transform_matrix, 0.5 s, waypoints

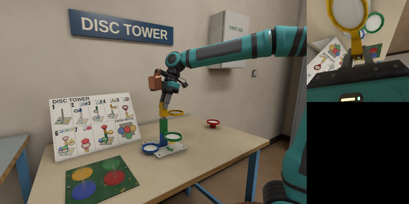R 418 361 220, -7 34 -94, -98 -20 0, 29. Camera -235 631 369, 93 -31 -18, -32 -95 -2
matrix: 0.187 -0.980 -0.068 0.418 -0.920 -0.199 0.338 0.361 -0.345 -0.001 -0.939 0.220; gripper: 0.029

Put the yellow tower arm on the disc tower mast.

matrix: 0.188 -0.980 -0.066 0.418 -0.920 -0.199 0.338 0.360 -0.344 -0.003 -0.939 0.206; gripper: 0.015
